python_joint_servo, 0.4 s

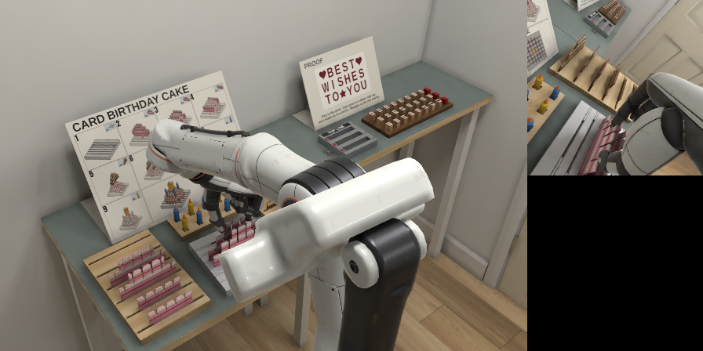R joints -2 9 105 -64 90 81, 552 -111 110, -3 1 -100, -4 -100 -1, 27, tips 21 34 176, 22 100 178, 9 64 89, -14 60 79, -31 60 72. Torso joints 349. Base. Camera -234 387 973, 63 -46 -62, -59 -81 0
arm.servo_j([-0.042, 0.153, 1.833, -1.118, 1.563, 1.406])
arm.gripper.move(0.027)
arm.move_thumb(0.021, 0.034, 0.176)
arm.move_index(0.022, 0.100, 0.178)
arm.move_middle(0.009, 0.064, 0.089)
arm.move_ring(-0.014, 0.060, 0.079)
arm.move_little(-0.031, 0.060, 0.072)
torso.move(0.349)
base.move(0.000, 0.000, 0.000)

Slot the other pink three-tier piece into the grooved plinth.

arm.servo_j([-0.042, 0.153, 1.832, -1.118, 1.563, 1.405])
arm.gripper.move(0.031)
arm.move_thumb(0.021, 0.030, 0.176)
arm.move_index(0.022, 0.102, 0.178)
arm.move_ring(-0.014, 0.061, 0.079)
